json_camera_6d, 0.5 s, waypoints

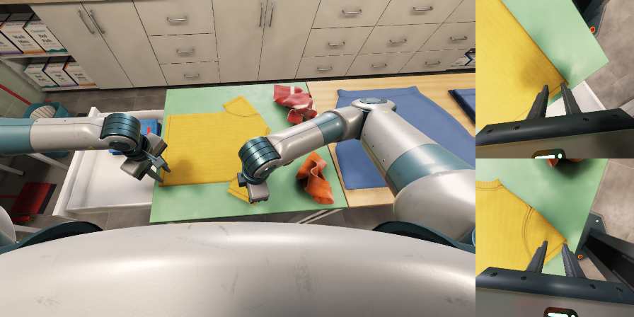R 44 114 625, 0 45 89, 18 88 -45, 38. L -266 56 655, 0 45 89, -45 80 -40, 32. Base. Head 0 63. Camera 1467, 0 -45 -89
{"right": {"position": [0.044, 0.114, 0.625], "rotation": [0.983, -0.160, 0.085, 0.181, 0.877, -0.445], "gripper": 0.038}, "left": {"position": [-0.266, 0.056, 0.655], "rotation": [0.894, 0.399, -0.204, -0.448, 0.798, -0.403], "gripper": 0.032}, "base": [0.000, 0.000, 0.000], "head": [-0.001, 1.101]}

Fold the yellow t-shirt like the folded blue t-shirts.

{"right": {"position": [0.048, 0.126, 0.644], "rotation": [0.984, -0.164, 0.076, 0.181, 0.878, -0.443], "gripper": 0.038}, "left": {"position": [-0.263, 0.070, 0.673], "rotation": [0.898, 0.397, -0.191, -0.440, 0.803, -0.401], "gripper": 0.032}, "base": [0.000, 0.000, 0.000], "head": [-0.001, 1.101]}
